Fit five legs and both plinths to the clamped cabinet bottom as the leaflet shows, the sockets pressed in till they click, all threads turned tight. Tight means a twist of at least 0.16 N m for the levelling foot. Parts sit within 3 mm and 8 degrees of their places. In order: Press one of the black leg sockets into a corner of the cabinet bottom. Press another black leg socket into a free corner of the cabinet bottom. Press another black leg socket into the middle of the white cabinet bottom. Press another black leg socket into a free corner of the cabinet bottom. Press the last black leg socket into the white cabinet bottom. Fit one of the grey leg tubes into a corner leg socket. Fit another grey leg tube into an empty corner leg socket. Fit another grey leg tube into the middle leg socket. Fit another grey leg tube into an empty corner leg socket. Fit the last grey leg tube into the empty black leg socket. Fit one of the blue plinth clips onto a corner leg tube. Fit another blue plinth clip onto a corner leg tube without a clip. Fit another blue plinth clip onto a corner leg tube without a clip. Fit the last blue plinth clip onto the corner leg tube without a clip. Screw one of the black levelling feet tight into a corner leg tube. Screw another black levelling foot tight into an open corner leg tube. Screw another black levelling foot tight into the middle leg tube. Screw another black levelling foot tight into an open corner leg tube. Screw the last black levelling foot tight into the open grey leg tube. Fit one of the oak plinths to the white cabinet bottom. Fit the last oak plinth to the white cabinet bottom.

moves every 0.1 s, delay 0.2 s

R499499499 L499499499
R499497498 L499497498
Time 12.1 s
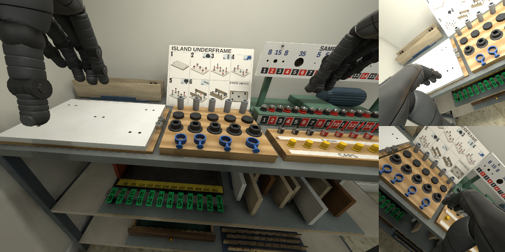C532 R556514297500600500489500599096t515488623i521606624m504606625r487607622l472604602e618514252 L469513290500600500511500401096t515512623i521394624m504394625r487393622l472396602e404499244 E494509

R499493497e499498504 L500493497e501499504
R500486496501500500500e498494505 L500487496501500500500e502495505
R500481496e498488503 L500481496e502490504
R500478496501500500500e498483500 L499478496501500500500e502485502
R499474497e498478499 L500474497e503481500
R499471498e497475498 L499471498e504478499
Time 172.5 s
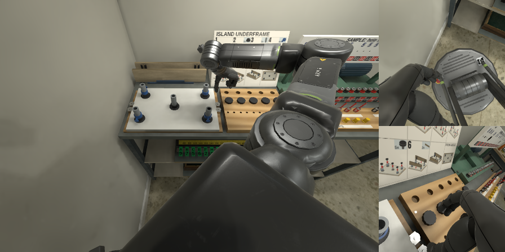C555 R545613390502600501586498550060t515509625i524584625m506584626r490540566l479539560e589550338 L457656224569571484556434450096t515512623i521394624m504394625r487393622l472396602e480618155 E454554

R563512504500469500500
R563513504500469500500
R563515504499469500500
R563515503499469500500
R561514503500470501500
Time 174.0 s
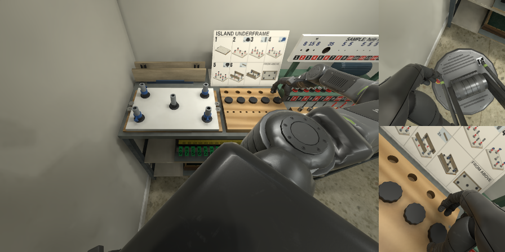C555 R620630395500600500480500598060t515509625i524584625m506584626r490540566l479539560e613557300 L456656224568571484556434450096t515512623i521394624m504394625r487393622l472396602e479618156 E454554

R499498500500499499500
hold
hold
R499499500
Rt500501500i500499500m500498500
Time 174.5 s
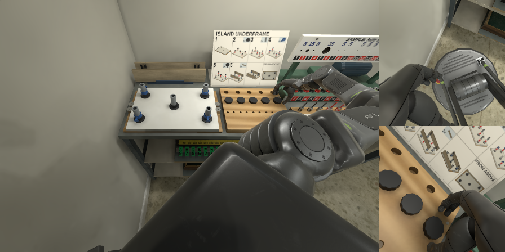C555 R623632395500600500473500596060t515509625i524584625m506584626r490540566l479539560e612562301 L456656224569571484556434450096t515512623i521394624m504394625r487393622l472396602e479618156 E454554

R499502501t500505500i500495500m500495500
R498507501501501500500m500495500
R498510501t500505500i500495500m500494500
R498511500t500504500i500495500m500494500
R499508500t500504500i500495500m500494500
Rt500504500i500495500m500494500
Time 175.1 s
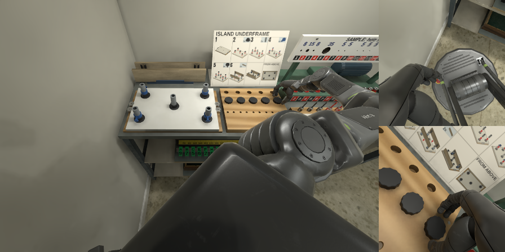C555 R623635395500600501473499596050t515514625i524579625m506579626r490540566l479539560e612564302 L456656224568571484556434450096t515512623i521394624m504394625r487393622l472396602e479618156 E454554

R498499500500499499500t500504500i500495500m500494500
Rt500505500i500495500m500494500
R499499500t499500500i500498500m500499499
Rt500506499i499498499m500496498
R499494499500499500500t501514497i499495498m500494497r500500497l500500497
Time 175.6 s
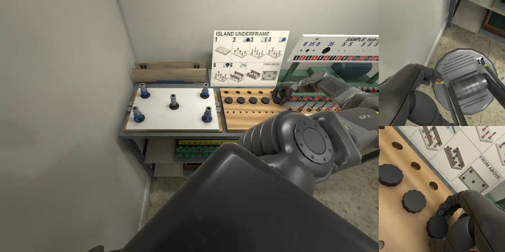C555 R623637396500600501473499596040t515517625i524573626m506572626r490540566l479539560e611565302 L456656224568571484556434450096t515512623i521394624m504394625r487393622l472396602e479618156 E454554

R498486499t501520496i499492498m500491497l501500497
R498477500m500491497r500500497
R498472500i499491498m500490497r500500497l501501497
R495475499500496500500
R489482496499490500500r500500497
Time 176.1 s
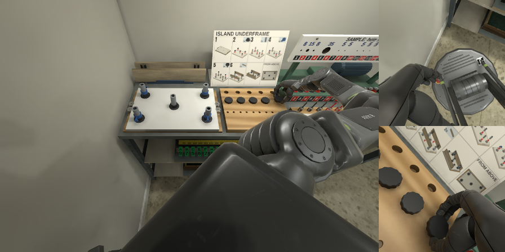C555 R623633395500600501471499596038t515518624i524572625m506571625r490540563l479539557e612563301 L456656224568571484556434450096t515512623i521394624m504394625r487393622l472396602e479618156 E454554

R479487493499480500500i499491499r500500497l500500498
R470488490500470500500
R461487488500461500500t501519496r500501497l500500498
R456487485500455500500
R452487484500451500500
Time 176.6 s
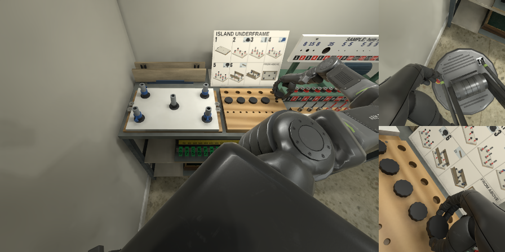C555 R617624393500600500450500586038t515518624i524571625m506571625r490540559l479540553e612561301 L456656224568571484556434450096t515512623i521394624m504394625r487393622l472396602e479618156 E454554

R452488484500450501500r499501499l500501499
R452489484499450501500
R451489484499449500500
R451490484499449500500t502519496r500502499l500501499
R452490484499450500500
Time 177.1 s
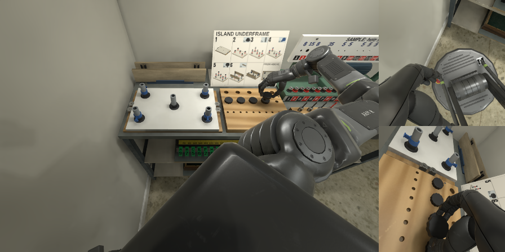C555 R596619385500600501403500525038t515518624i524571625m506571625r490542557l478541552e610562308 L456656224568571484556434450096t515512623i521394624m504394625r487393622l472396602e479618156 E454554

R451490484499450500500
R452490484499450500500
R452490484499450500500
R453491484499451500500
R452491483500451500500
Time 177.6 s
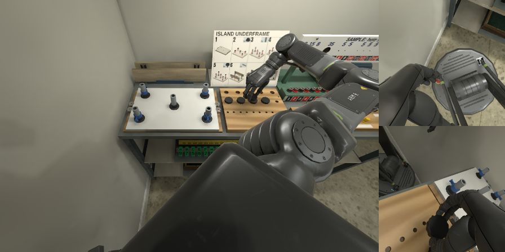C555 R573615377500600501417500444038t515518624i524572625m506571625r490543556l478542551e604557321 L456656224568571484556434450096t515512623i521394624m504394625r487393622l472396602e479618156 E454554

R452492483500451500500
R452492483500450500500
R453492484499451500500
R453493484499451500500
R452493484500451500500e466489528
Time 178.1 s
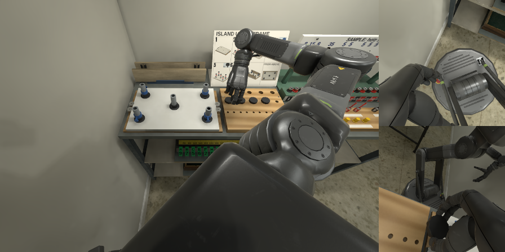C555 R551611369500600500486500401038t515518624i524572625m506571625r490543556l478542551e593552334 L457656224568571484556434450096t515512623i521394624m504394625r487393622l472396602e480618155 E454554

R456495485500454500500e466488525
R460496487500458500500e466487522 Le501497499
R469500490500468500500
R477501493500477500500
R487502495499487500500
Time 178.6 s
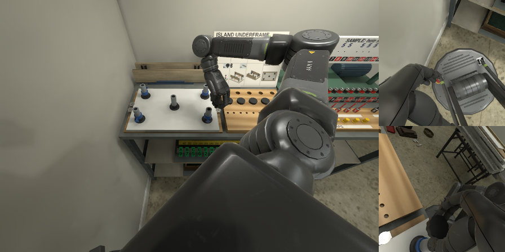C555 R530609362500600500561500421038t515518624i524572625m506571625r490543556l478542551e577547347 L457657224569571484556434450096t515512623i521394624m504394625r487393622l472396602e480618155 E454554

R494501498
hold
hold
R498502506501500499500
R498506512502500499500
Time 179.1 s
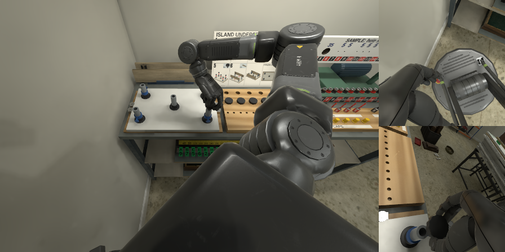C555 R524610359500600499577499437038t515518624i524572625m506571625r490543556l478542551e571546350 L457657224568571484556434450096t515512623i521394624m504394625r487393622l472396602e480618155 E454554

R498509511
R499510505
R499511500
R499511499500501500500
R498508500500510500500
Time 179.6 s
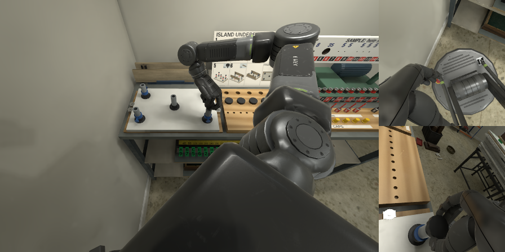C555 R524614363501600501577500436038t515518624i524572625m506571625r490543556l478542551e569546351 L457657224569571484556434450096t515512623i521394624m504394625r487393622l472396602e480618155 E454554

R498503500500521499500
R498500500500539500500
R498500500500554500500
R498500501500563500500
R498500501500565500500
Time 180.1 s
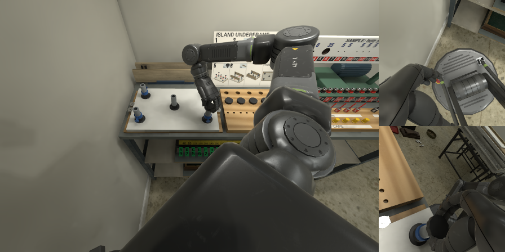C555 R524616363502600500551499414038t515518624i524572625m506571625r490543556l478542551e570548350 L457657224569571484556434450096t515512623i521394624m504394625r487393622l472396602e480618155 E454554

R499500501500565500500
R499500501500565500500
R499500501500564500500e543509463
R499500501501564500500e545513457 Le500504500
R499500501501565500500
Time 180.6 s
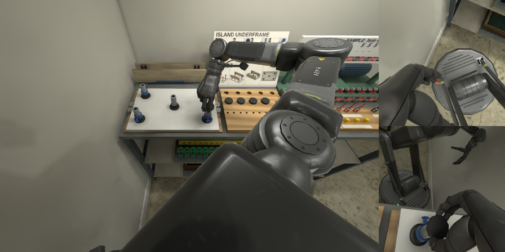C555 R523617363502600498447499415038t515518624i524572625m506571625r490543556l478542551e586550341 L457657224569571484556434450096t515512623i521394624m504394625r487393622l472396602e480618155 E454554

R499500501501563501500e537511452
R499500500501558501500
R499500500501552500500i499491498m500491498
R499500500500547500500e516497471
R499500500500544500500
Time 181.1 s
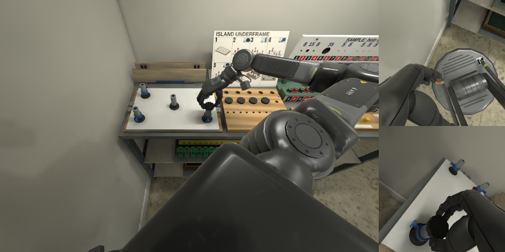C555 R523616364500600498400500502038t515518624i524572625m506571625r490543556l478542551e604555321 L457656224568571484556434450096t515512623i521394624m504394625r487393622l472396602e480618156 E454554

R499500500500543500500e508503483 Le500499499
R499500499500541500500
R499501500500541500500e501511496 Le500499499
R499501500500542500500
R499500500500545500500t504518497
